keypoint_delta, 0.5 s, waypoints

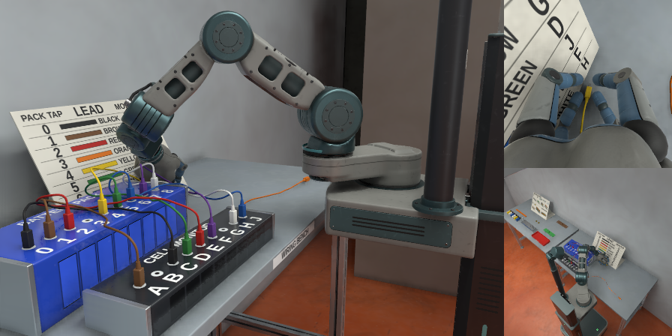R -221 314 1123, 7 70 71, 68 49 -54, 30, tips 0 -25 157, 24 0 157, 0 24 157, -26 0 157. Base. Camera 360, 0 23 97, 100 1 0

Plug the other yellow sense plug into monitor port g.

R501518500497498503503502497t500499500i500500500m500501500r502500500 B500500500
